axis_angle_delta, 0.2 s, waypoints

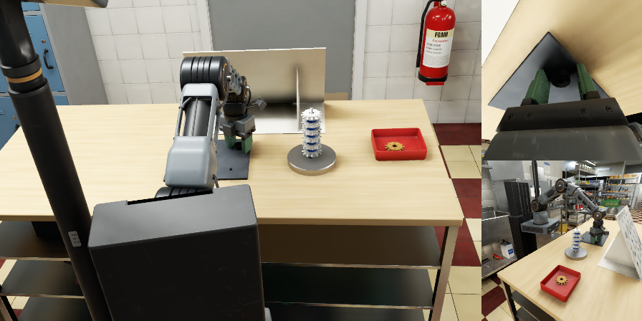R 604 -145 863, 0 -1 -100, -68 -73 1, 48. Base. Camera -736 -67 1747, 82 -5 -57, -11 -99 -8

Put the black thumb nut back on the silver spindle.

position: 0.0 0.0 -0.3; rotation: -0.38 -0.91 -0.14 0.1; gripper: 4.2
base: 0.0 0.0 0.0
